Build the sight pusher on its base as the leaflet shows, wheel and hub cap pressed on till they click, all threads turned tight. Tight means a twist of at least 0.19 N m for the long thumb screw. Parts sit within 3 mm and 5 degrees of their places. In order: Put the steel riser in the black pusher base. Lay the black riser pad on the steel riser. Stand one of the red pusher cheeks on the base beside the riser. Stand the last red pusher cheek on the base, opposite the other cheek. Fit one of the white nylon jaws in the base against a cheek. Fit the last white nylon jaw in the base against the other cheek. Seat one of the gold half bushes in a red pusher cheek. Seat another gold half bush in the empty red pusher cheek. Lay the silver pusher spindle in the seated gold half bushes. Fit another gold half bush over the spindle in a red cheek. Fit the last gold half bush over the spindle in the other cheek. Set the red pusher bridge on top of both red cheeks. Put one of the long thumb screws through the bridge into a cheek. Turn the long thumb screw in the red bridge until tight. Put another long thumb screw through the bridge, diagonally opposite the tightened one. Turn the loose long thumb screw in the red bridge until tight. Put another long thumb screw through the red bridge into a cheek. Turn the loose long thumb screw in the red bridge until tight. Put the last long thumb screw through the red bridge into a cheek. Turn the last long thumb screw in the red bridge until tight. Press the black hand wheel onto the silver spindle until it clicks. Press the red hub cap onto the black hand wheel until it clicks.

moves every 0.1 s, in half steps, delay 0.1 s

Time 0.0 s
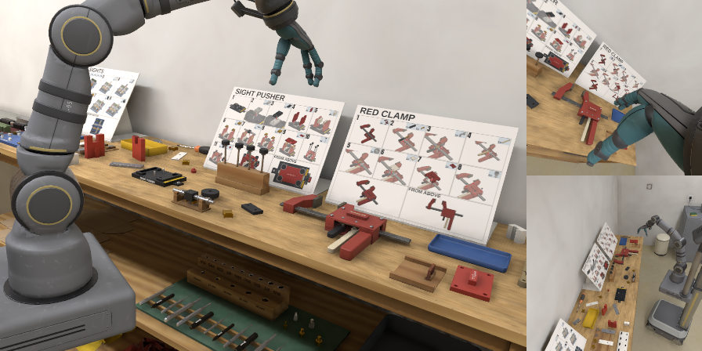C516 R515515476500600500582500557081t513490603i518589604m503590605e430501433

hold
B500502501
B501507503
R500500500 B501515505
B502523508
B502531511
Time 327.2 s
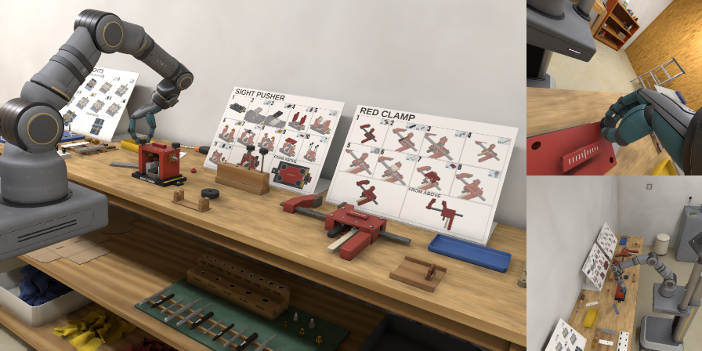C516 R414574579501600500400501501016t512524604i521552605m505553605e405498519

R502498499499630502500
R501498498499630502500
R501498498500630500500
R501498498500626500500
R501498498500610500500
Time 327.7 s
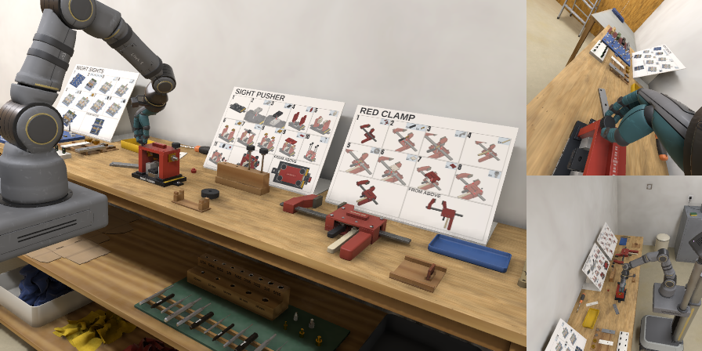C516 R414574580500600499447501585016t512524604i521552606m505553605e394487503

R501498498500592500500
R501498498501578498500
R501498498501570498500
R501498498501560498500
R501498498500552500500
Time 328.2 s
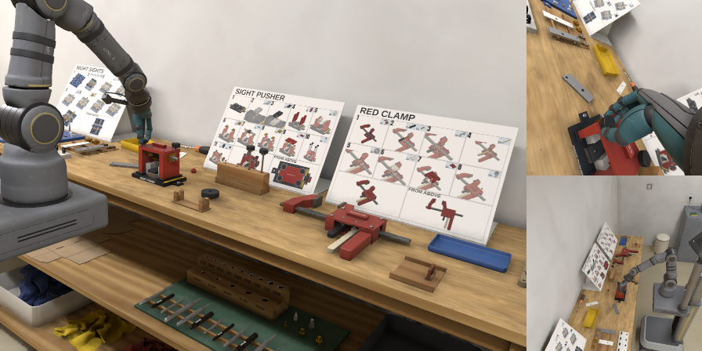C516 R414574579500600499516501599016t512524604i521553606m505553605e384484494

R500498500500548500500
R500498500500548500500i497489496
R500498500500554500500
R500498500500568500500
R500498500501580498500
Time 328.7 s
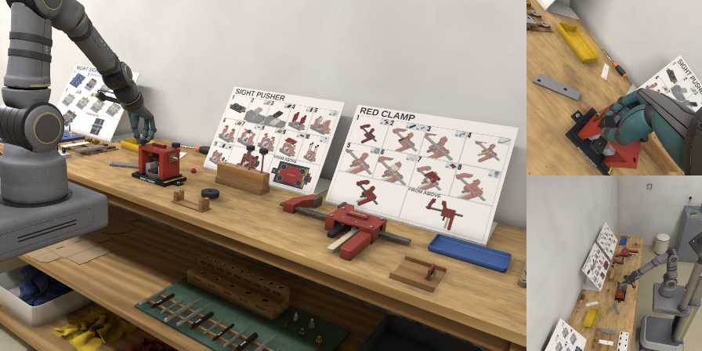C516 R414574579499600499557501582016t512524604i521553606m504553605e383484494

R502498501501594498500
R502498501501610498500
R502498501501622498500
R502498501499628498500
R502498501498630499500
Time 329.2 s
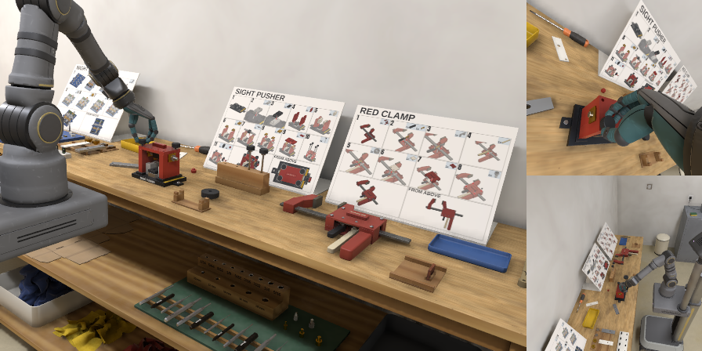C516 R414574579499600500599501517016t512524604i521553606m505553605e385487507

R502498501498630499500
R502498499498630499500
R502498499498628499500
R502498499500628500500
R502498499500628500500
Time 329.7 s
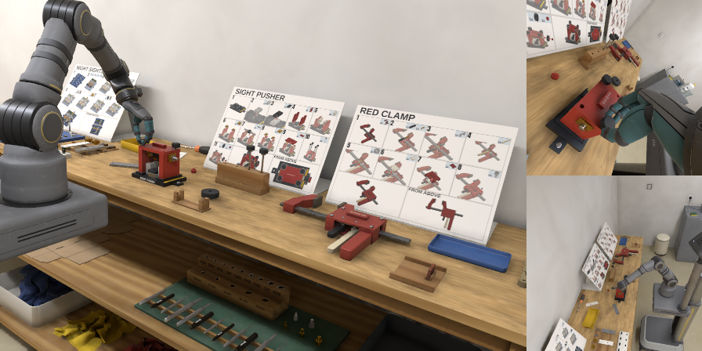C516 R414574579499600500575500434016t512524604i521553605m505553605e388495523

R502498499500610500500
R502498499498568501500
hold
hold
hold
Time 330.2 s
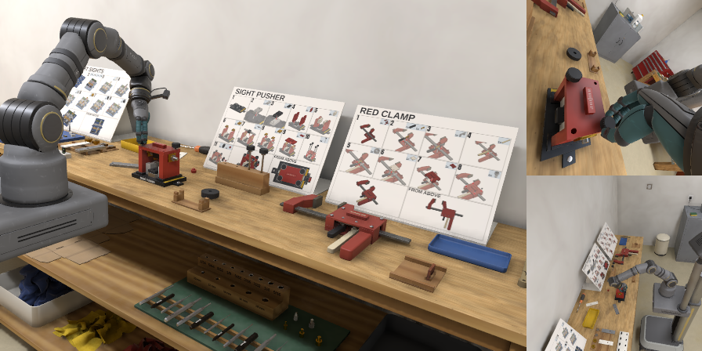C516 R414574579500600500515500401016t512524604i521553605m505553605e392504532

Rt504518494i497488495m501493497
R501496498t503514496i498491497m500494498
R501492498t501506499i499496499m500498499
R502488499500492500500t500499500i500501500m499500500
R502488499502458501500i500501500m500501500
R500492500502416501500t500499500i500502500m500502500
R500498500500386500500t500498500i500502500m500502500
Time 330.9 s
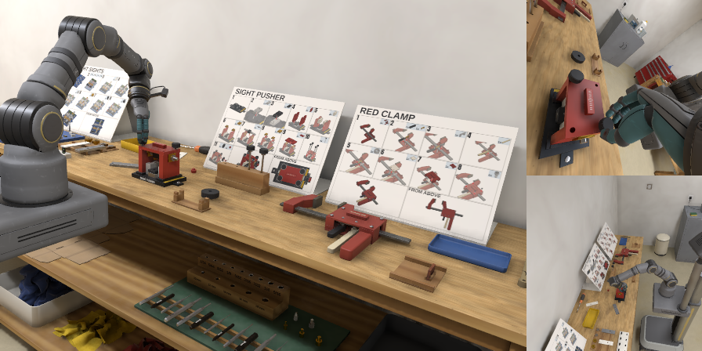C516 R414572579499600500529500404020t512522604i521554606m504554605e391503531

R500498500501376498500t500496500i500506500m500505500
R502498499501374498500
R501498498500374500500t501498500
R501498498500374500500m501502500
R500498500500376500500i499500500
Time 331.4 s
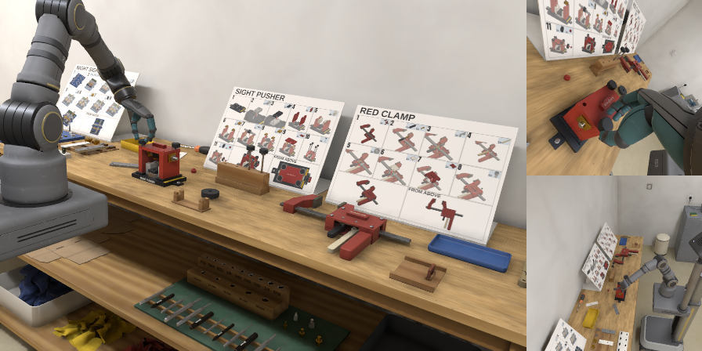C516 R414572579499600499597500477029t512519604i521560606m505560605e385489513

R501498498500376500500
R501500498500376500500
R501500498500382500500
R502500501501392502500
R502498501501406502500
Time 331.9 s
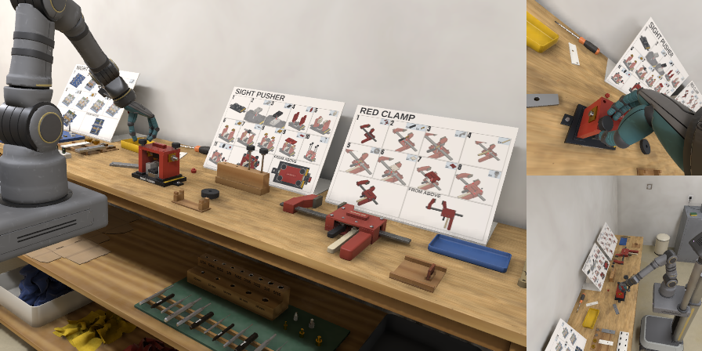C516 R413573579500600499581500558029t512518604i520560606m505560605e383484498

R504498501502424501500
R504498501502438501500
R504498501502446501500
R504500501500448500500
R504500501500444500500
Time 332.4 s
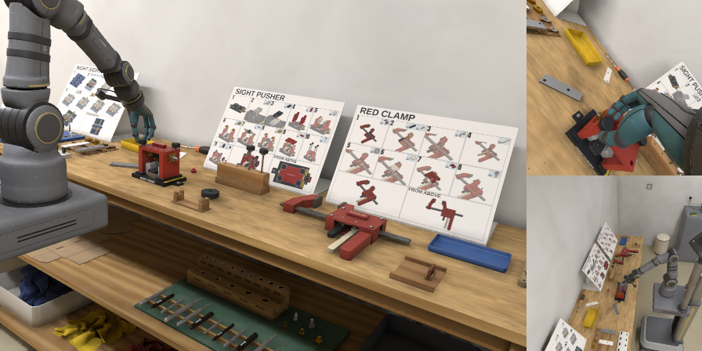C516 R414572579500600499539500592029t512518604i520560606m505560605e383483492

R502500501500440500500
R501498502502434501500
R501498502502432501500
R499498502500416500500
R501498502500396500500
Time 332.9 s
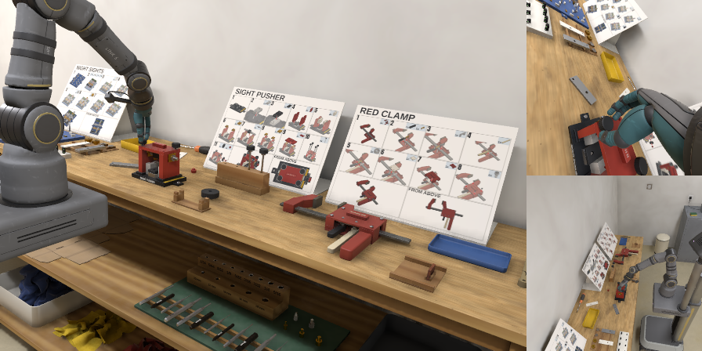C516 R414572579501600499486501599029t512518604i520560606m505560605e387484497

R502498501500380500500
R502500501501374502500
R502502501499374502500
R502502501499374502500
R502502499500374500500
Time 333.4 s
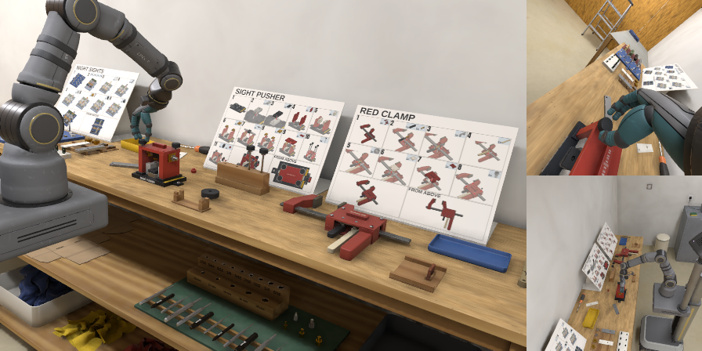C516 R414572580501600500417500555029t512518604i520560606m505560605e396489508

R501500498500374500500
R501500498500376500500
R500500500498376499500
R500500500498376499500
R500500500498376499500
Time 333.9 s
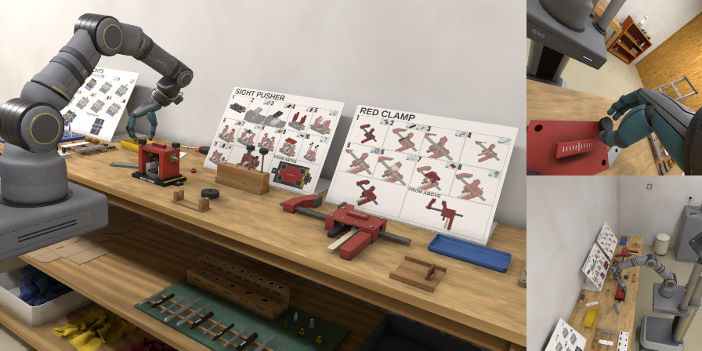C516 R414572579500600501407500462029t512518604i520560606m505560605e404501524

R500504500500396500500
R502508501500424500500
R502508501501458498500
hold
hold
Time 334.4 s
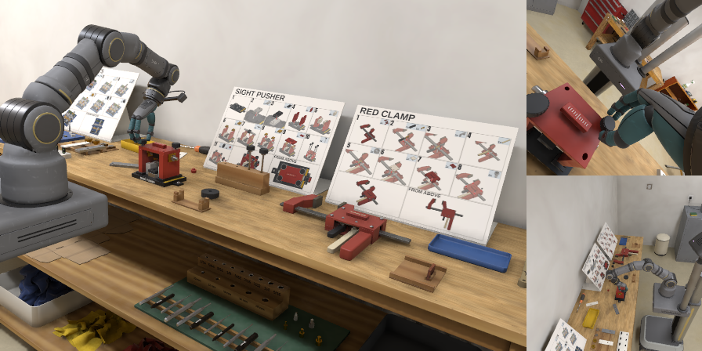C516 R414574580499600501448500415029t512518604i520560606m505560605e402507531

hold
Rt500504500i500495500m500496500
Rt500505500i500494500m500495500
R501500498500502500500i500494500m500495500
Rt500504500i500496500m500495500
R502500499500506500500t500504500i500499499m500495500
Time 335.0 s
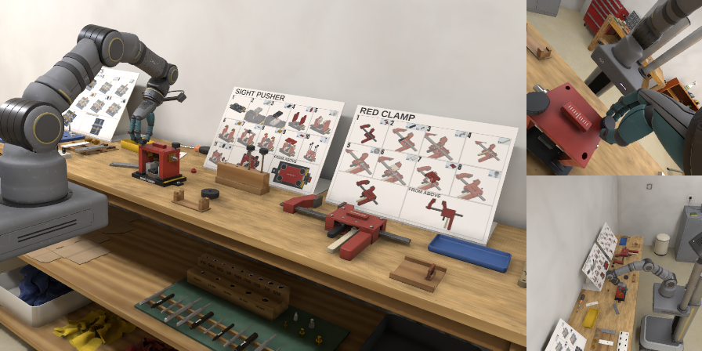C516 R414574580500600501448500415021t513522604i520555606m505556605e402507531

R502500501500514500500t501503499i500496499m500498499
R502500501500550500500t501510497i499493498m500496498
R502500501500588500500t502512496i499492498m499494497
R502498499500618500500
R502498499499628502500t502513496i499492497
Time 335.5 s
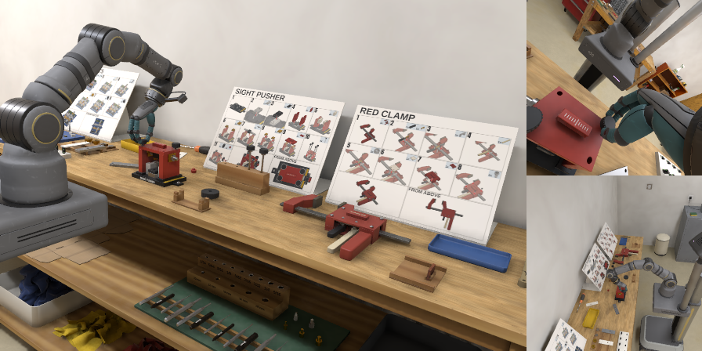C516 R414574580501600500428501431017t512524604i520554605m505555605e404506529

R502498499501630502500t502515496i498491497m500493497
R502498501502630501500t503516495i498490497m500492497e477442435
R502498501502630501500
R502498501500630500500
R502498501500630500500t502516495m500494497
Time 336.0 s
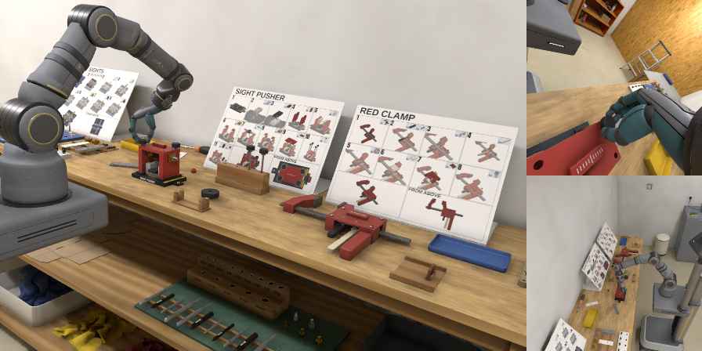C516 R414574580501600500402501522016t513524604i520554605m505553605e402495516

R502498501500628500500
R500498500500628500500
R502498499502624501500
R502498499502608501500
R502498499500590500500
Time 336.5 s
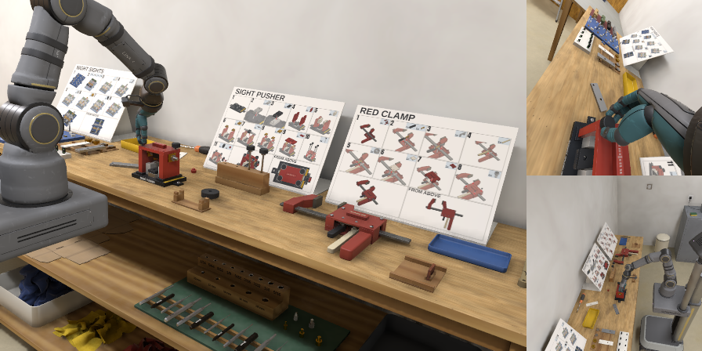C516 R414574579500600499465501594016t513524604i520553605m505553604e390485500

R502498501498576499500
R502498501499568498500
R502498501501560498500
R502498501502554501500
R502498501502550501500
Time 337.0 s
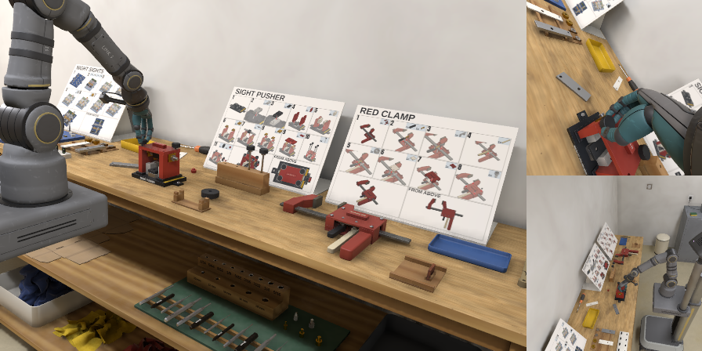C516 R414574579501600499525501597016t513525604i520554605m505554604e384484494

R502498501500548500500
R502498501500552500500t501511497i498492498m500496499
R502498501500568500500t502511497
R504498501500584500500t502513496i498491497m500495498
R504498501501598498500t502511497
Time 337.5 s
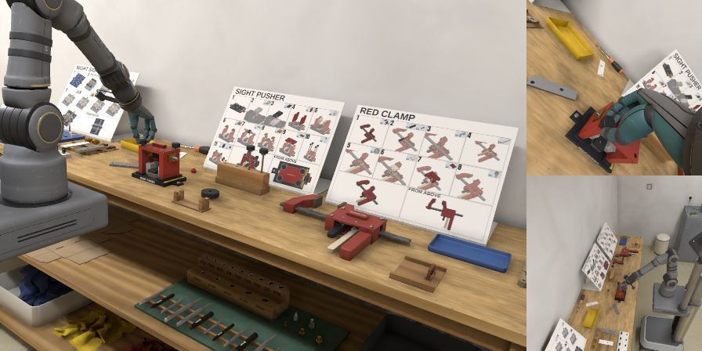C516 R414574579499600499561501579017t512525604i520554606m505554605e383484494

R504498501501612498500i499492497m500496498
R504498501501622498500t502513496i499492497m500495498
R502498501500628500500t503516495i498491497
R502498501500630500500t503518494i498491497m500494498
R502498499500630500500t504518494
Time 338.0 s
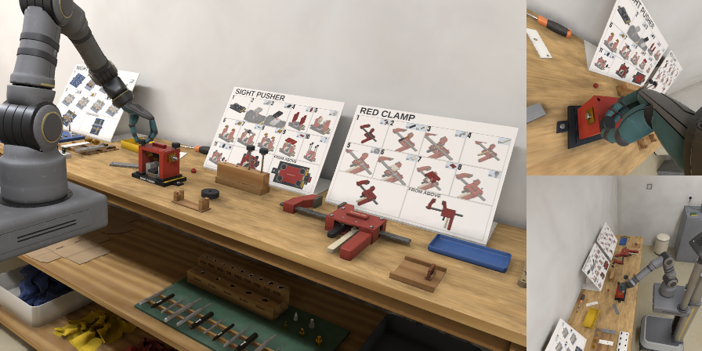C516 R414574580500600500600500506017t511524604i520553605m505553604e384487508

R502498499500630500500
R502498499500630500500
R502498499500630500500
R504498499499630502500
R502498499499610502500
